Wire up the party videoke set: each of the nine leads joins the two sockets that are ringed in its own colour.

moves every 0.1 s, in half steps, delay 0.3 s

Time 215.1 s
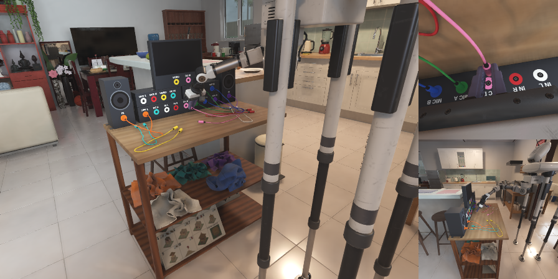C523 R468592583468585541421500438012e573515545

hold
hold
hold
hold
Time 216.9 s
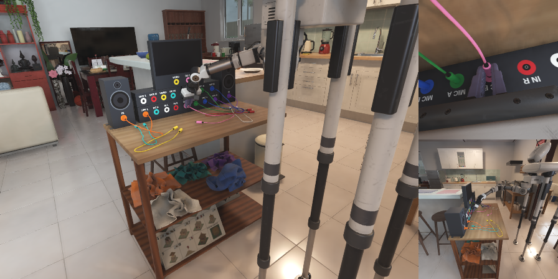C523 R462593594470585543418500443012e564517546

hold
hold
hold
R495498507503500502500
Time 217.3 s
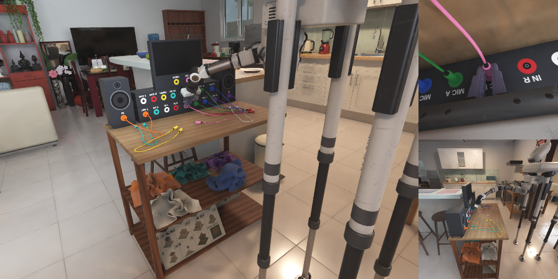C523 R462593595470585543418500442012e563518546

R500498500502500501500
R501498498500502500500
R502498497500502500514
hold
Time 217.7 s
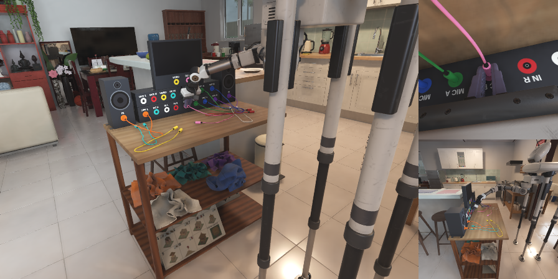C523 R462593596470585543418500442012e563518546

hold
hold
hold
R501498498
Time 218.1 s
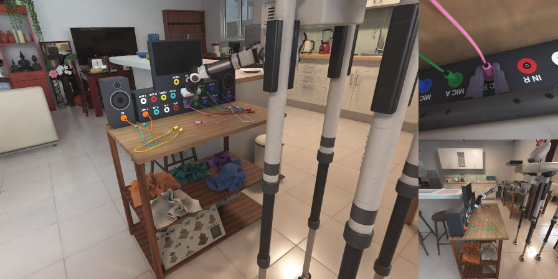C523 R462592595470585543418500443025e563518547

R505492493499498502500
R510482485499496502500
R519474477500492500500e530472497
R527470463498486499500
R533470447498480499500
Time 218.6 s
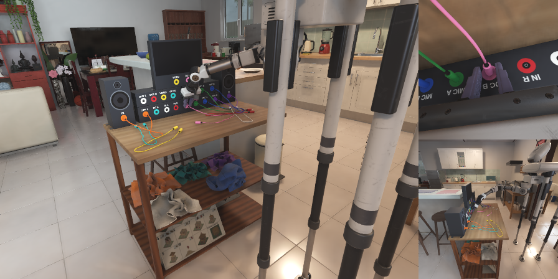C523 R462592595470585543418500443026e564518546

R540472430500476500500
R544478418500470500500e573470483
R546488408500466500500e576476480
R546496400500464500500e572484478
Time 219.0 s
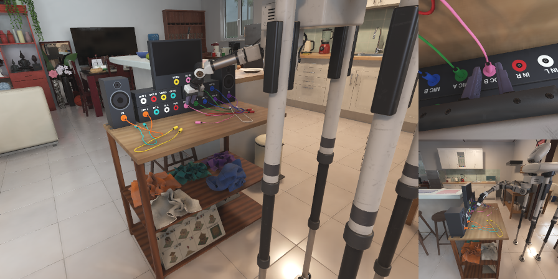C523 R467586588466585540424499436026e572512545

R544506397498462499500e569490476
R543508398498462499500e563486474
R538514402498462499500e556492476
R534518411500464500500e547496479
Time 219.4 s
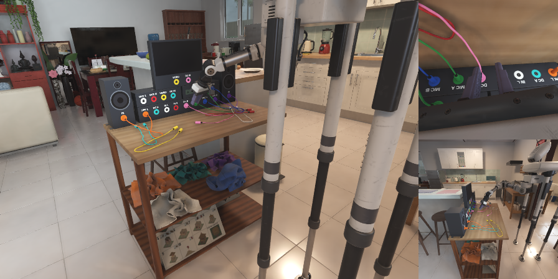C523 R476583570458585532440500420026e587508541

R523524426499466502500e530500485
R516528443500468500500e517504490
R505530462498472499500e501506498
R500528480500478500500e493506503
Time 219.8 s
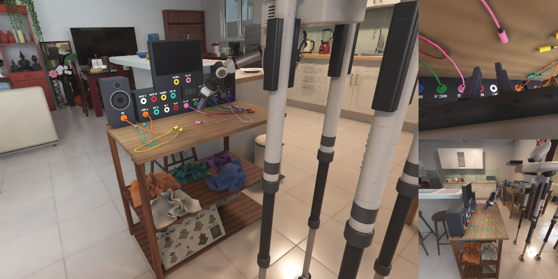C523 R484585550451585520462500407026e599506537

R496522492500484500500e497506505
R496518499500490500500e497506505
hold
R497504500
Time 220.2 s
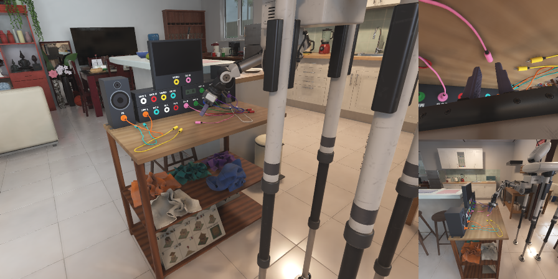C523 R486590541448585510481500402026e601507536

hold
hold
hold
R497506500
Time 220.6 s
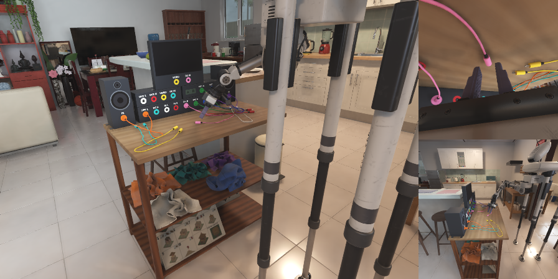C523 R485593541447585508486500401026e600508536

R492514501
R486526502
R482532504500498500500
R483532503
R483526503
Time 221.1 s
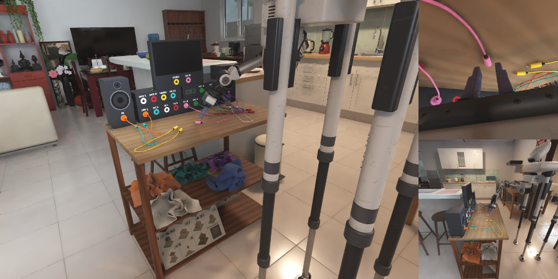C523 R484594541447585508485500401026e599509537

R489520502
R492512501
R497506500
hold
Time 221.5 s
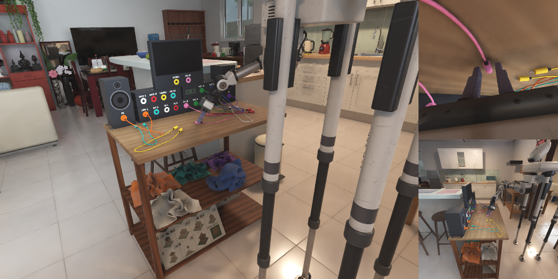C523 R481600542447585507486500401026e595515539

R500502500500500500474
hold
hold
hold
hold
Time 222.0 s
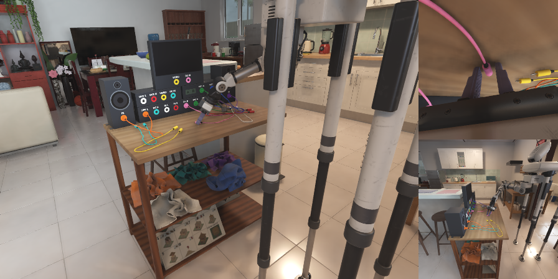C523 R480601542447585507486500401026e594516539

hold
R500500503
R502496501
R506490499
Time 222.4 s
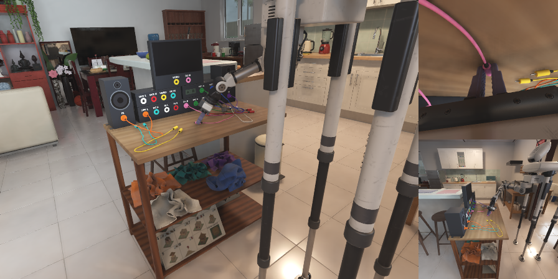C523 R480601542447585507486500401012e594516539

R509474494500504500500e506478495
R513458492498508499500
R517436487498512499500
R520418485500514500500
